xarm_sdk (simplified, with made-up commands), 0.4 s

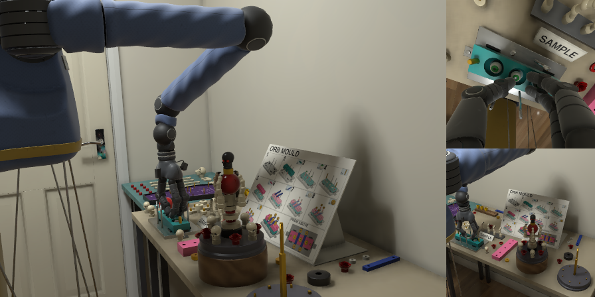R 462 72 61, 1 -4 -100, 36 -93 4, 19, tips 0 -22 177, 15 21 178, -15 20 178. Base. Camera 50 -1443 505, 37 92 -15, 92 -38 -5
arm.set_servo_cartesian([462.2, 72.0, 61.2, 177.5, 0.3, 20.8])
arm.set_gripper_position(109)
arm.move_thumb(0.0, -21.6, 176.5)
arm.move_index(15.2, 20.5, 177.8)
arm.move_middle(-15.2, 20.3, 178.1)
base.move(0.0, 0.0, 0.0)

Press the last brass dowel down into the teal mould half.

arm.set_servo_cartesian([465.0, 68.4, 59.4, 177.3, 0.2, 20.7])
arm.set_gripper_position(114)
arm.move_thumb(0.0, -22.4, 177.1)
arm.move_index(15.2, 20.4, 177.9)
arm.move_middle(-15.2, 20.6, 178.2)
